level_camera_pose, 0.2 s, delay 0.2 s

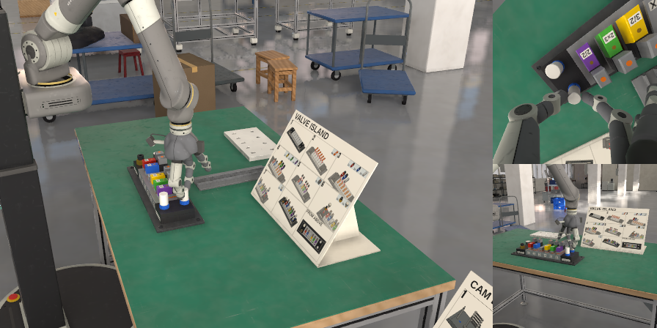R -179 717 1368, 0 100 0, 27 0 96, 25, tips 0 -26 176, 30 124 158, 0 22 178, -30 123 158. Base. Camera 809, 0 42 91, 100 0 0
R455679592500600500527500596025t500500500i500500500m500500500r500500500 B500500500

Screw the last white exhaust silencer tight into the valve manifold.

R456679592500600501577500564004t500516494i500490508m500476490r500491507
